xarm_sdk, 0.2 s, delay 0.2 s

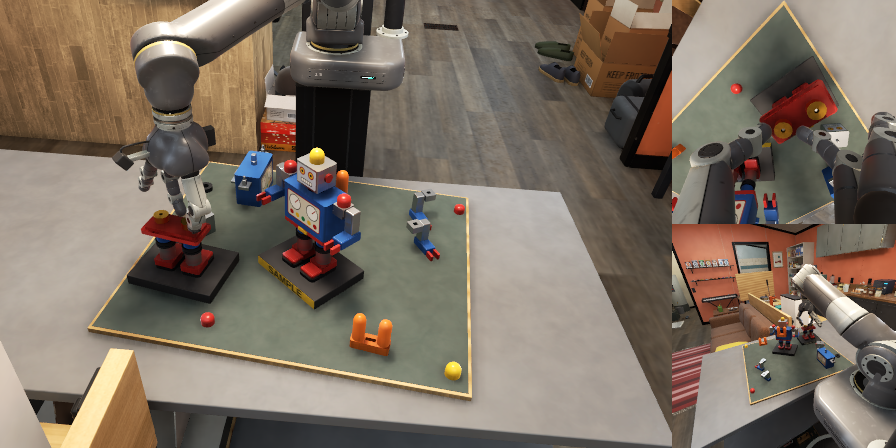R 726 -226 168, 0 0 -100, -77 -64 0, 32, tips 0 -29 176, 30 116 165, 0 27 178, -30 118 162. Base. Camera 1499 43 752, -80 -1 -60, -4 100 5
arm.set_servo_cartesian([725.5, -225.9, 168.0, -180.0, -0.1, -50.5])
arm.set_gripper_position(181)
arm.move_thumb(0.0, -28.8, 175.7)
arm.move_index(30.3, 115.9, 164.6)
arm.move_middle(0.0, 27.0, 178.3)
arm.move_ring(-30.3, 118.2, 162.3)
base.move(0.0, 0.0, 0.0)

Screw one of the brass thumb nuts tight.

arm.set_servo_cartesian([726.1, -225.0, 169.5, -180.0, -0.2, -1.3])
arm.set_gripper_position(184)
arm.move_thumb(0.0, -28.4, 175.6)
arm.move_index(30.3, 123.1, 158.6)
arm.move_middle(0.0, 27.4, 178.2)
arm.move_ring(-30.3, 123.9, 157.8)
base.move(-0.1, 0.0, 0.0)
